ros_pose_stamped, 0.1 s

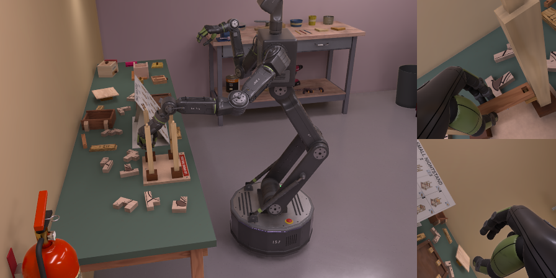R 408 -390 388, 68 -1 -73, 62 55 57, 36, tips 15 21 124, 24 72 125, 7 73 125, -10 40 66, -21 39 59. L 636 479 133, 1 -12 -99, -97 -24 2, 15, tips 15 -30 124, 25 -59 126, 6 -61 125, -10 -43 56, -22 -42 51. Base. Camera 331 2074 952, 2 -90 -44, -100 -1 -3
right_pose: {position: {x: 0.4082, y: -0.3902, z: 0.3882}, orientation: {x: 0.445, y: 0.818, z: 0.171, w: 0.323}}
right_gripper: {position: 0.0364}
right_thumb: {thumb_x: 0.0150, thumb_y: 0.0210, thumb_z: 0.1242}
right_index: {index_x: 0.0241, index_y: 0.0722, index_z: 0.1250}
right_middle: {middle_x: 0.0068, middle_y: 0.0727, middle_z: 0.1249}
right_ring: {ring_x: -0.0097, ring_y: 0.0401, ring_z: 0.0660}
right_little: {little_x: -0.0210, little_y: 0.0394, little_z: 0.0594}
left_pose: {position: {x: 0.6356, y: 0.4786, z: 0.1327}, orientation: {x: 0.785, y: -0.616, z: 0.040, w: 0.043}}
left_gripper: {position: 0.0150}
left_thumb: {thumb_x: 0.0149, thumb_y: -0.0300, thumb_z: 0.1243}
left_index: {index_x: 0.0245, index_y: -0.0593, index_z: 0.1257}
left_middle: {middle_x: 0.0056, middle_y: -0.0606, middle_z: 0.1255}
left_ring: {ring_x: -0.0099, ring_y: -0.0428, ring_z: 0.0561}
left_little: {little_x: -0.0218, little_y: -0.0416, little_z: 0.0511}
base: {forward: 0.0000, left: 0.0000, turn_left: 0.000}

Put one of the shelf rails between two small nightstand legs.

right_pose: {position: {x: 0.4083, y: -0.3903, z: 0.3880}, orientation: {x: 0.445, y: 0.818, z: 0.172, w: 0.322}}
right_gripper: {position: 0.0361}
right_thumb: {thumb_x: 0.0151, thumb_y: 0.0203, thumb_z: 0.1243}
right_index: {index_x: 0.0240, index_y: 0.0716, index_z: 0.1250}
right_middle: {middle_x: 0.0068, middle_y: 0.0727, middle_z: 0.1248}
right_ring: {ring_x: -0.0098, ring_y: 0.0402, ring_z: 0.0653}
right_little: {little_x: -0.0208, little_y: 0.0395, little_z: 0.0596}
left_pose: {position: {x: 0.6358, y: 0.4772, z: 0.1328}, orientation: {x: 0.785, y: -0.617, z: 0.041, w: 0.043}}
left_gripper: {position: 0.0001}
left_thumb: {thumb_x: 0.0159, thumb_y: -0.0390, thumb_z: 0.1223}
left_index: {index_x: 0.0235, index_y: -0.0542, index_z: 0.1247}
left_middle: {middle_x: 0.0056, middle_y: -0.0566, middle_z: 0.1244}
left_ring: {ring_x: -0.0105, ring_y: -0.0429, ring_z: 0.0559}
left_little: {little_x: -0.0211, little_y: -0.0408, little_z: 0.0520}
base: {forward: 0.0000, left: 0.0001, turn_left: 0.001}
